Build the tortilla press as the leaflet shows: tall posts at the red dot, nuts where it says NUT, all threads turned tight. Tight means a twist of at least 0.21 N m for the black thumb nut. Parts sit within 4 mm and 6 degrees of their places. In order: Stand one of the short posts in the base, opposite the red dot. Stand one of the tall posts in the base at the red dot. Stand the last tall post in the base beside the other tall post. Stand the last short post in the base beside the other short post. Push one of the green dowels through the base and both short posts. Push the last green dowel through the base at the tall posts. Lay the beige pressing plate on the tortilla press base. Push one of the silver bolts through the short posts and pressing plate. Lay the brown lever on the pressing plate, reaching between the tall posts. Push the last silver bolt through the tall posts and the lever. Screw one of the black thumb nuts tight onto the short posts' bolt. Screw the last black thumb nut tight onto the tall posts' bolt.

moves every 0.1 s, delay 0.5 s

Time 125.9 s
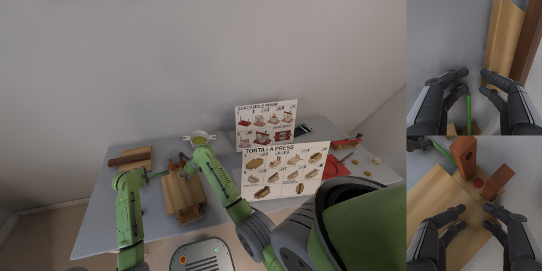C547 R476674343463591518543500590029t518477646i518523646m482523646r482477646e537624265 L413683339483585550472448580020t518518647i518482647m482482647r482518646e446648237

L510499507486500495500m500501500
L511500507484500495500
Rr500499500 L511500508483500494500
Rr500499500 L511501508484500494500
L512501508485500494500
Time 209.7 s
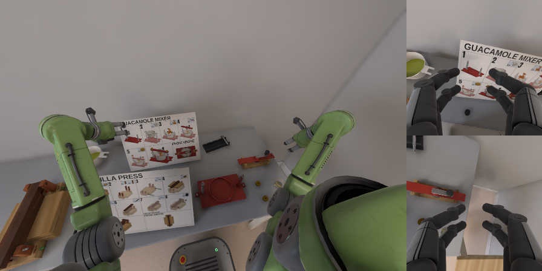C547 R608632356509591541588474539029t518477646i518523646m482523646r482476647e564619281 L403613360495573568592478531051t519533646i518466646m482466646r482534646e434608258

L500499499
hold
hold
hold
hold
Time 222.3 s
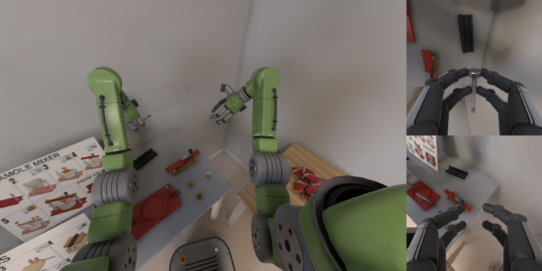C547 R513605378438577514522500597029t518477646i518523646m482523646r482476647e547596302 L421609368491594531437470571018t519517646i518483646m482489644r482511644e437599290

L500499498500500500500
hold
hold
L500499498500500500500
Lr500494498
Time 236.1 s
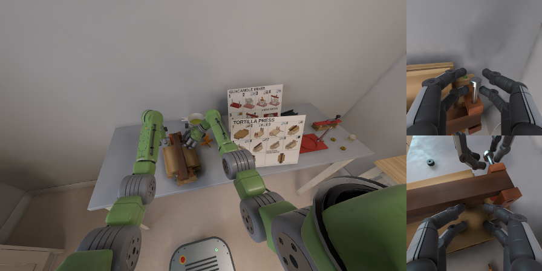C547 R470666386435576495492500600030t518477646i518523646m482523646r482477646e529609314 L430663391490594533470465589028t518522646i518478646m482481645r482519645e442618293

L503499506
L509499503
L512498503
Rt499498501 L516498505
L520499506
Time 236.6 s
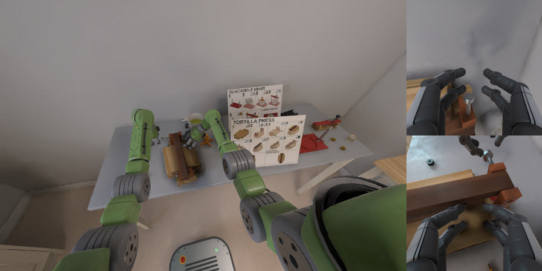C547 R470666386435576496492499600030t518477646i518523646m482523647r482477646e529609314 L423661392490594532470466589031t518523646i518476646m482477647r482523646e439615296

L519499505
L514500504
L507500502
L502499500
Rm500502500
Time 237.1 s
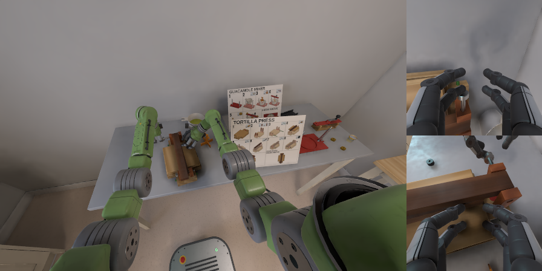C547 R470666386435576496492499600030t518477647i518523646m482523647r482477646e529609314 L429661396490594532470466589031t518523646i518476646m482476646r482523647e442612299

hold
R499504497t500494501i500503500m500505500r500494501 L498499499
R500496497t500492501i500504500m500507500r500492501 L495494498
R501486497500500499500r500491501 L491486496
R501475498503499499500t501494501m500503500r500495501 L489475495
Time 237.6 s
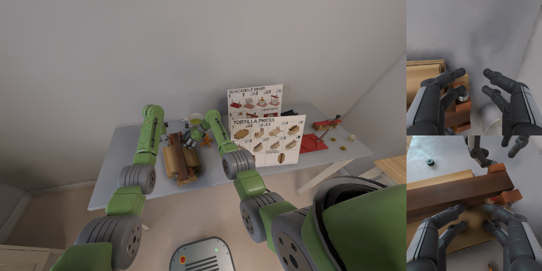C547 R470666386435576496492499600030t518477647i518523646m482523647r482477646e529609314 L434661397490594532470466589031t518523646i518476646m482476646r482523647e444611300

R501470497506498498500m500499500r500501500 L488468494
R500475496512495496500r500503499 L480470493
R498484496519492494500t500503499m500498500 L469477491
R495490496526489491500t500504499 L456482489
R493491496529488488500r500501500 L447483487
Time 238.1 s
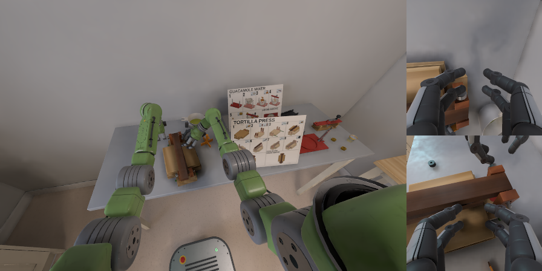C547 R471663385436577495492499600040t518470647i518526647m482529647r482470647e529609313 L431657396490594532470466589031t518523646i518476646m482476646r482523647e443610299

R492490495530486485500 L443484486
R493489495530486483500 L444483486
R494489495528486481500 L451485487
R494491495527486479500 L460487489
R494491495526486477500 L471490493
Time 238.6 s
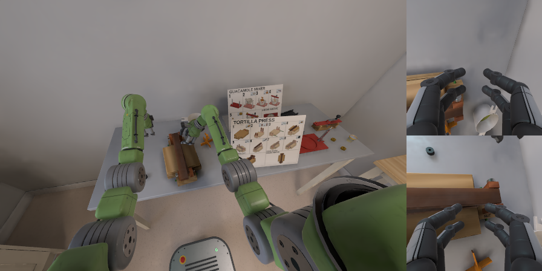C547 R470653385446583517474465590039t519472647i518527647m482528647r482472647e528613301 L412643392490594532470466589031t518523646i518476646m482476646r482523647e434606299

R494491495524486475500 L480494495
R494490496522487473500 L491497497
R495491496521488472500
R494491496520489471500
R495491496518490470500 L501498499
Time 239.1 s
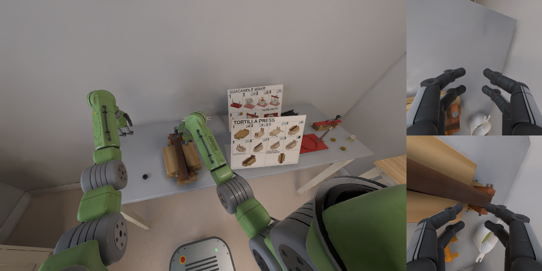C547 R467648384465582545441443557038t519472647i518527647m482527647r482473647e525619292 L390637387490594532470466589031t518523646i518476646m482476646r482523647e424602298

R495491497515492472500
R496493497511494476500
R497495498508496482500
R499497498505497487500 L502499499
hold
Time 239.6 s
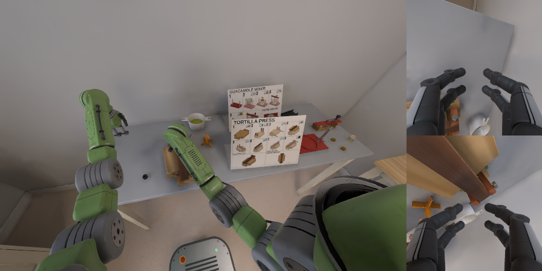C547 R464643383491571570408468521038t519472647i518527647m482527647r482473647e519624284 L386636386490594532470466589031t518523646i518476646m482476646r482523647e421601298

R502499499501500498500
hold
hold
hold
hold
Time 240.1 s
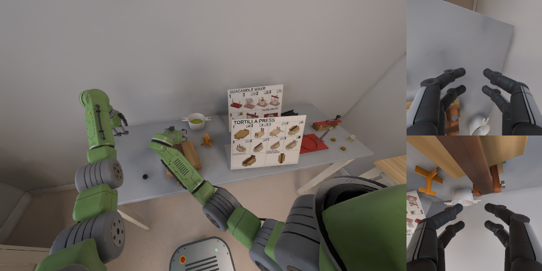C547 R463640382507559580400500509038t519472647i518527647m482527647r482473647e514624282 L386636386490594532470466589031t518523646i518476646m482476646r482523647e421601298

R502500499 L502499499
R503500500 L503498498
hold
L502499499
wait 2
B499502500
B494510500
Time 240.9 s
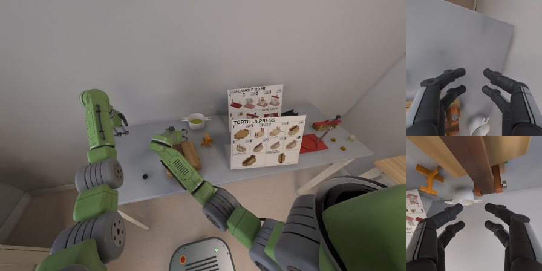C547 R463640383508559581400500509038t519472647i518527647m482527647r482473647e513625282 L387635386490594532470466589031t518523646i518476646m482476646r482523647e421601298

B488521500
B481533499
R495497494 B476542500
B472550500
B470555500
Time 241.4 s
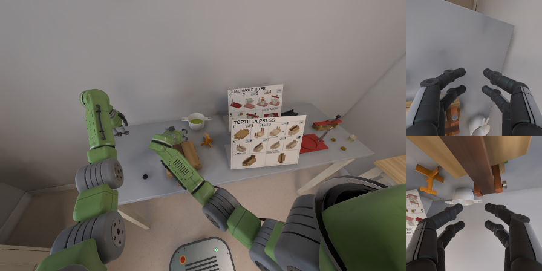C547 R463640383508559581400500509038t519472647i518527647m482527647r482473647e513625281 L386636386490594532470466589031t518523646i518476646m482476646r482523647e421601298

B468557499
B468556499
L503499500 B470553500
B473549500
B477541500
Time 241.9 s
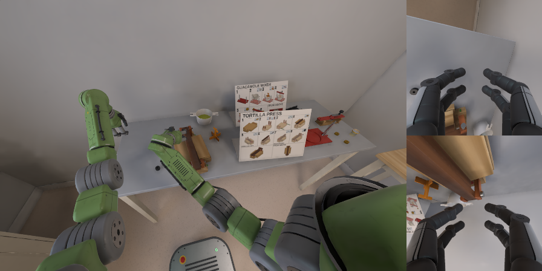C547 R463640382508559581400500509038t519472647i518527647m482527647r482473647e515625283 L386635386490594532470466589031t518523646i518476646m482476646r482523647e423601300

B482532500
B488521500
B494511500
hold
hold
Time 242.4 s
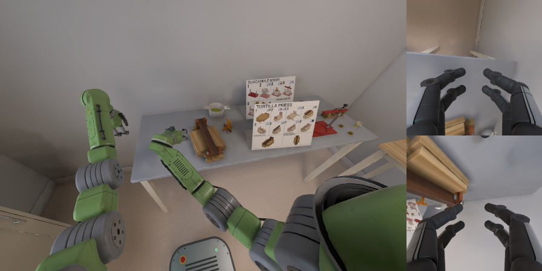C547 R464640383508559581400500509038t519472647i518527647m482527647r482473647e514625283 L387636387490594532470466589031t518523646i518476646m482476646r482523647e422601299

hold
hold
hold
hold
hold
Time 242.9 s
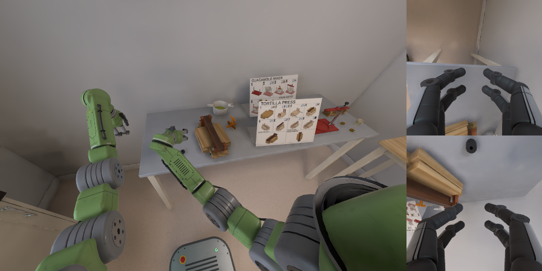C547 R464641383508559581400500509038t519472647i518527647m482527647r482473647e514625282 L388636387490594532470466589031t518523646i518476646m482476646r482523647e422601299

hold
hold
R502507499
R502517498
R502529498
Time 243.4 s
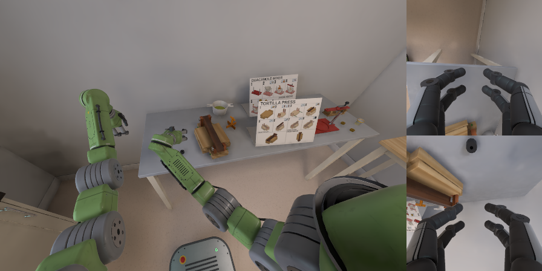C547 R463640383508559581400500509038t519472647i518527647m482527647r482473647e514625282 L387635386490594532470466589031t518523646i518476646m482476646r482523647e421601298

R503536499
R503540499
R503538499
R503530499
R503520499
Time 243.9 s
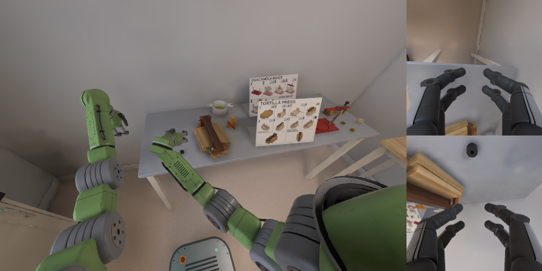C547 R463645382508559581400500509038t519472647i518527647m482527647r482473647e514626281 L387636386490594532470466589031t518523646i518476646m482476646r482523647e421601298

R502509499500500501500
hold
hold
hold
hold
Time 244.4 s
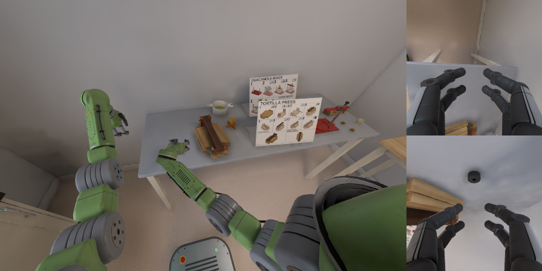C547 R464664382508559581400500509038t519472647i518527647m482527647r482473647e516631279 L387636386490594532470466589031t518523646i518476646m482476646r482523647e421601298

hold
R500498499
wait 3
R501508500
R502516501
R502525502
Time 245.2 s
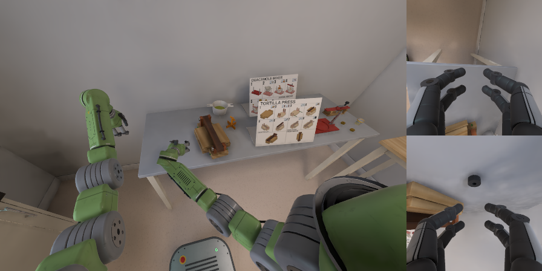C547 R464666382508559580400500509038t519472647i518527647m482527647r482473647e516631279 L387636386490594532470466589031t518523646i518476646m482476646r482523647e421601298

R501528502
R501525502
R501518501
R501509500
hold
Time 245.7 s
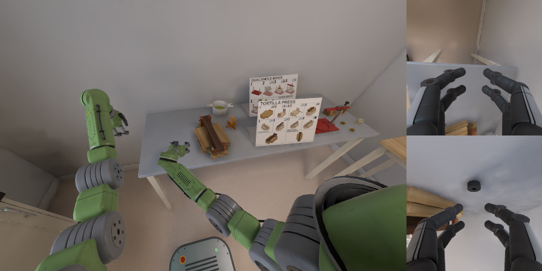C547 R464670383508559580400500510038t519472647i518527647m482527647r482473647e516632279 L387636386490594532470466589031t518523646i518476646m482476646r482523647e421601298

hold
Rt500506500i500495500m500495500r500505500
L501499499
Rm500495500r500505500
Rt500506500i500495500m500495500r500505500
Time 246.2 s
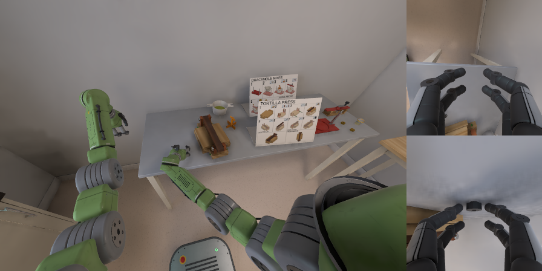C547 R464680384508559581400500510038t519473647i518527647m482527647r482473647e515634281 L387636386490594532470466589031t518523646i518476646m482476646r482523647e421601298

Ri500495500m500495500r500505500
Rt500502500i500498500m500498500r500502500
Rt500506498i500492498m500493498r500508498
Rt500510496i500486495m500488495r500513495
Rt500512495i500483494m500485494r500515494
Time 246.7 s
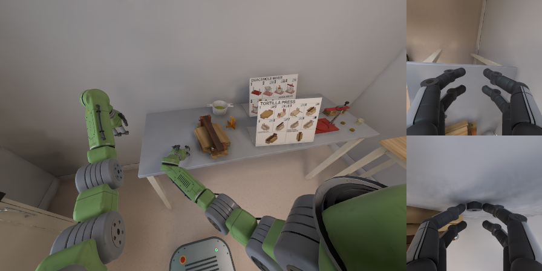C547 R464680384508559581400500509029t518477647i518523647m482523647r482478647e515634281 L386636386490594532470466589031t518523646i518476646m482476646r482523647e421601298

hold
R502496499t500512496i500482494m500493498r500507498
R502488499r500504499
R501481500t500510497i500485495m500499500r500501500
R500480499t500506498i500492498m500504502r500495502
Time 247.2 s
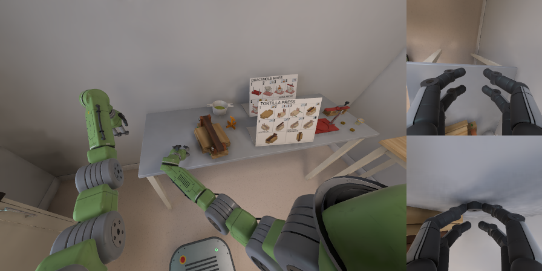C547 R464680384508559580400500509023t518481646i518520646m482512644r482489644e515634281 L387636386490594532470466589031t518523646i518476646m482476646r482523647e421601298

R501486499t500504499i500495499m500507503r500493503
R501493499
hold
hold
hold
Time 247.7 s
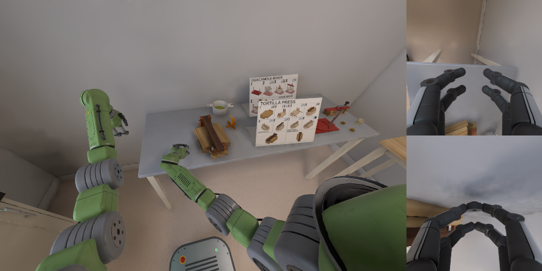C547 R464675384507559580400500509022t518481647i518519646m482507642r482494642e516633280 L387636386490594532470466589031t518523646i518476646m482476646r482523647e421601298

R505490499500500502500 L509500498500495498500t500503500i500498500m500498500r500503500
R510479500500500505500 L517501497501489495500
R519466501500500510500 L529503496501481491500m500498500
R527458501499500514500 L538504495501475488500
R538454502498500520500 L546506494500470486500
R547455503497501525500 L549507494500466485500
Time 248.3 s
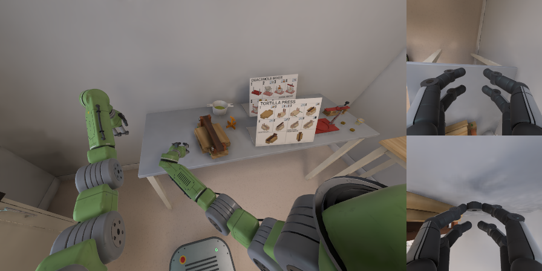C547 R464673384508559580400500509023t518481647i518520647m482513645r482487645e516632280 L387636386490594532470466589031t518523646i518476646m482476646r482523647e421601298

R556463505494501530500 L551507495499464484500
R562472505492500534500 L550508495499464484500
R566484505489500535500i500493498m500499500 L550508495498465484500
R568493505486501535500i500494498m500500499 L550508494497465484500
R568499506484501535500 L550507494497464485500
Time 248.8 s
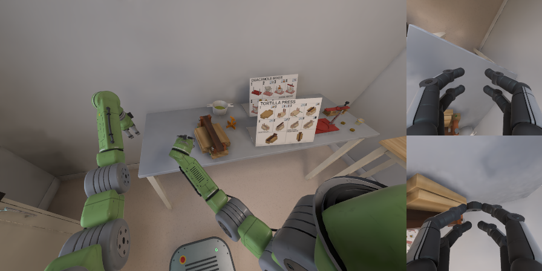C547 R475655385495561579403479509023t518481647i518520647m482514645r482487645e526632276 L402638385494595531435473571036t518526646i518475646m482474647r482526647e428603295

R568503506482500534500m500501500 L550508494496464485500
R567510506481499532500 L550508494495464485500
R564518506481498529500 L549508495495464486500
R554529504483498523500 L549508495495464486500
R542538503487498516500 L549508494494464486500
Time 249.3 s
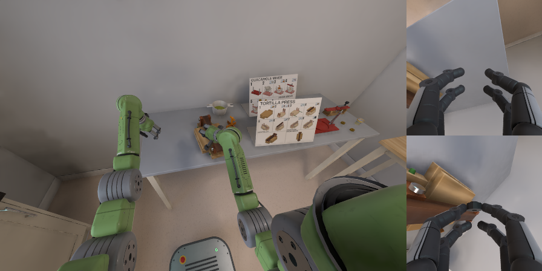C547 R506643387459560569431431519023t518481647i518520647m482513645r482487645e541631271 L428642382503596527401498516036t518526646i518474646m482474647r482526647e438605292

R526542500491499510500 L549507493493464486500
R512539498494500505500 L549507493492464486500
R501531496497500502500t500506498i500493498m500499500r500501499 L548507493492464487500
R495521496i500492497m500497499r500502499 L548507494492464487500
R495510497i500493498m500499500r500501500 L549507494491464487500e517496502
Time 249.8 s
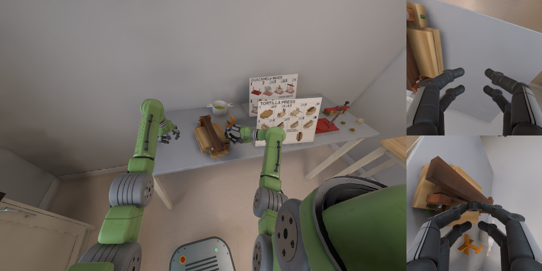C547 R538651390428548550474415545023t518481647i518520647m482514645r482487645e556626286 L454647380510597524415521452036t518526646i518474646m482474647r482526647e447604289

R497503498t500505498i500494498r500499500 L548508493490465488500e517498503
Rt500505499m500501501e500499501 L545507494490467489500e517502505
Rm500501500 L541507495491471490500e515501504
L532510497493478492500e512500504
L522514498496485495500e509501504
